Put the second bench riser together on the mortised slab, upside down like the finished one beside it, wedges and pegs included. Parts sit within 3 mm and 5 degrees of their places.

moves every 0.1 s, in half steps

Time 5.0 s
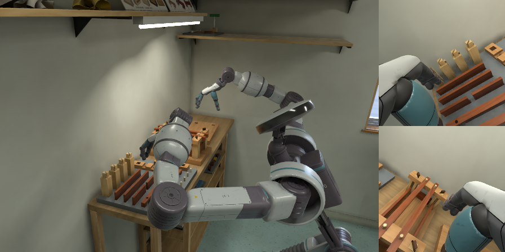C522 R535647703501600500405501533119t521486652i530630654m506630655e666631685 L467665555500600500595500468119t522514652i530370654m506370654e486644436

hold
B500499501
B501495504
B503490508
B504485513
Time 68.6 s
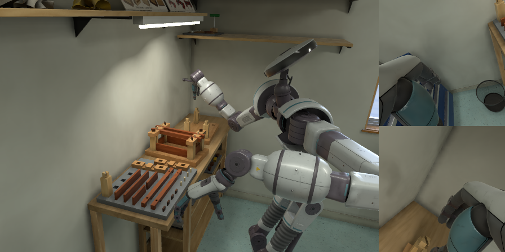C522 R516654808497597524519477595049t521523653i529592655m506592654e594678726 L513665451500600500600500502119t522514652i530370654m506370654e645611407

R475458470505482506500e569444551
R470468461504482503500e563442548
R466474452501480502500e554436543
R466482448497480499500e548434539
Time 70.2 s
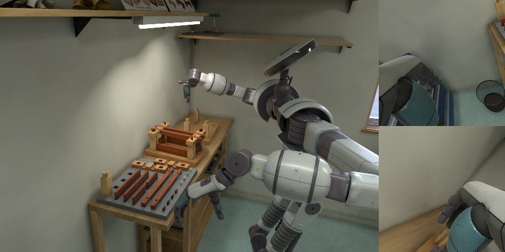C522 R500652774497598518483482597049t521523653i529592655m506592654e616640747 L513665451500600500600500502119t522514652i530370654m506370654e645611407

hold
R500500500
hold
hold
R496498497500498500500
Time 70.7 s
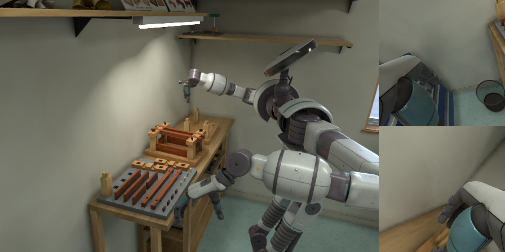C522 R500652774497598517483482597049t521523653i529592655m506592654e616640747 L513665451500600500600500502119t522514652i530370654m506370654e645611407

R493498495
R490496489500496500500
R486494485500494500500
R482492480501494502500e492492502
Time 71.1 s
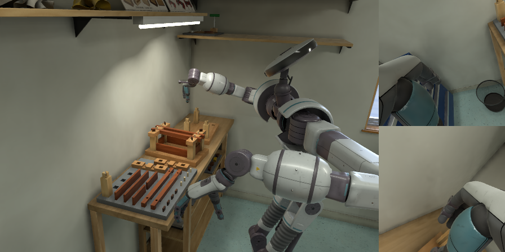C522 R498652772497598517480482596049t521523653i529592655m506592654e615638747 L513665451500600500600500502119t522514652i530370654m506370654e645611407

R480492476501492502500e489494501
R477490471501492502500e487492502
R476488467501490502500e486486502
R473486466501488502500e486482502
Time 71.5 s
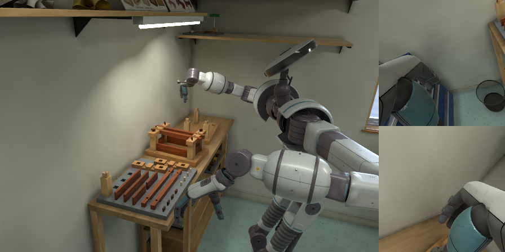C522 R493650766495598518475481595049t521523653i529592655m506592654e613635748 L513665451500600500600500502119t522514652i530370654m506370654e645611407

R474484464501488502500e486480502
R472484460503488501500e481476502
R473486457502488499500e484476503
R475484457500486500500
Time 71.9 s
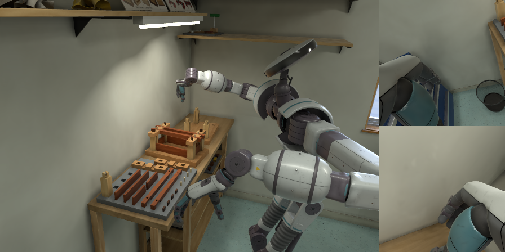C522 R488647758493598519467480592049t521523653i529592655m506592654e610630748 L513665451500600500600500502119t522514652i530370654m506370654e645611407

R477484458500486500500
R480484459503486501500
R485484459503486501500
R486486458500486500500e496476502
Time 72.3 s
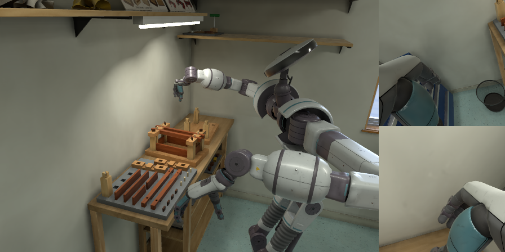C522 R484643750491598520458478588049t521523653i529592655m506592654e608623749 L513665451500600500600500502119t522514652i530370654m506370654e645611407

R490488460500488500500e496466502
R493486463502488499500e499460503
R499494465501488497500e504462503
R503492470501490497500e508460503
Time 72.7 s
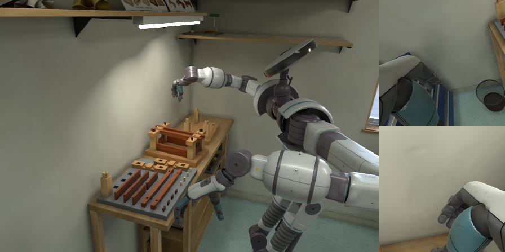C522 R483642742491597521450478584049t521523653i529592655m506592654e608617749 L513666451501600500600499502119t522514652i530370654m506370654e645611407

R509492473499492498500e516456501
R513502476498492496500
R516494481499492498500
R521512483497492495500e522466500 Le496500500
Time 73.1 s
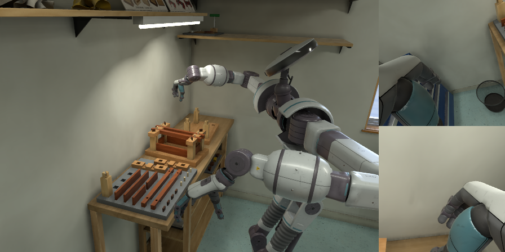C522 R485641737491598520445478581049t521523653i529592655m506592654e611609750 L513665451500600500600500502119t522514652i530370654m506370654e645610407

R523506487496494497500e527468500
R527506487496496497500e529470500
R532516489496496495500e530472499
R534514493496496495500e532476498
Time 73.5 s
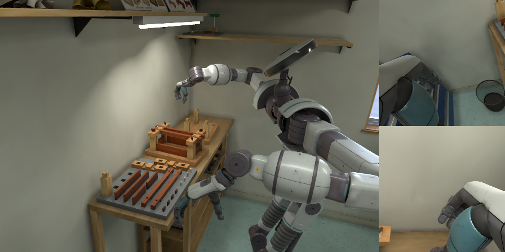C522 R491644734494598518442482579049t521523653i529592655m506592654e616603750 L513666451501600500600499502119t522514652i530370654m506370654e645611407

R534506497494498496500e535480499
R534518497493500495500e533484500
R532516498494500496500e532484498
R534520497494500496500e532492498
